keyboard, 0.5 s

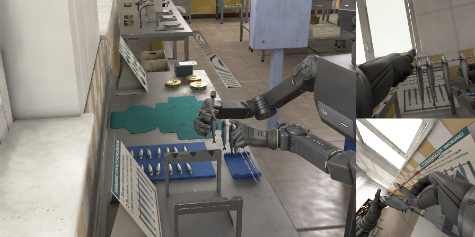R 104 622 1396, 46 -4 -89, -89 5 -46, 13, tips 12 26 105, 20 52 105, 5 51 105, -9 36 47, -18 35 43. L 152 606 1260, -74 54 41, 67 67 33, 0, tips 46 -84 65, 19 -39 47, 4 -37 44, -10 -35 39, -24 -38 44. Base. Camera 890, -1 39 92, 100 2 0

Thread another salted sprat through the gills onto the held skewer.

R> d4 f1 s7 x12
